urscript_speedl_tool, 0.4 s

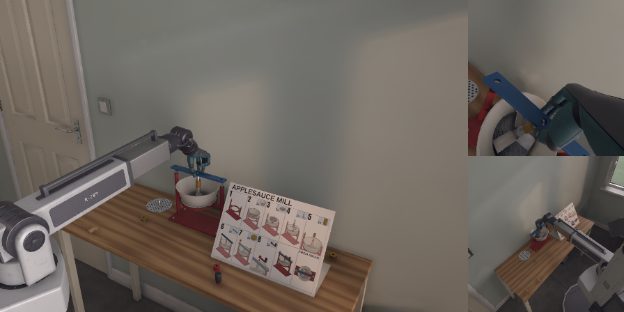R -147 743 1478, 4 100 -1, 47 -1 88, 25, tips 17 26 123, 21 67 123, 4 66 126, -9 32 79, -18 32 71. Base. Camera 995, 0 41 91, 100 -1 0

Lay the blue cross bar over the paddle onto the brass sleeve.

speedl(in_tool([0.003, 0.000, 0.026, 0.00, 0.00, 0.00]), a=5)
rq_move(226)
set_thumb([0.000, 0.000, 0.000])
set_index([0.000, 0.000, 0.000])
set_middle([0.000, 0.000, 0.000])
set_ring([0.000, 0.000, 0.000])
set_little([0.000, 0.000, 0.000])
set_base([0.000, 0.000, 0.000])
